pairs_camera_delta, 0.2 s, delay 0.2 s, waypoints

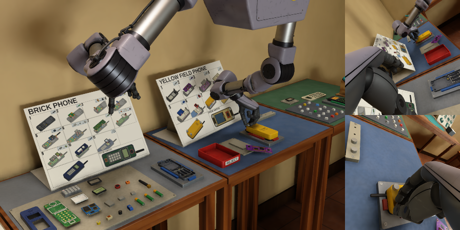R 330 31 1853, 2 93 36, 100 -4 5, 5, tips 16 36 125, 21 56 125, 5 57 125, -11 40 62, -27 38 56. L -163 -40 1423, 16 88 45, -64 45 -63, 96, tips 15 12 123, 26 -105 124, 5 -106 125, -16 -106 122, -40 -102 103. Base. Camera 767, -3 -93 -36

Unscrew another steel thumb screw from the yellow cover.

R: position x=+1 y=+0 z=+0 rotation rx=-0.8 ry=-48.5 rz=-18.8 grip=-5 thumb thumb_x=+0 thumb_y=+12 thumb_z=-4 index index_x=+0 index_y=-5 index_z=-2 middle middle_x=+0 middle_y=-5 middle_z=-2 ring ring_x=+0 ring_y=+1 ring_z=-4 little little_x=+0 little_y=+1 little_z=-3 | L: position x=+1 y=+0 z=+0 thumb thumb_x=+0 thumb_y=+0 thumb_z=+0 middle middle_x=+0 middle_y=+0 middle_z=+0 | base forward=+0 left=+0 turn_left=+0.0
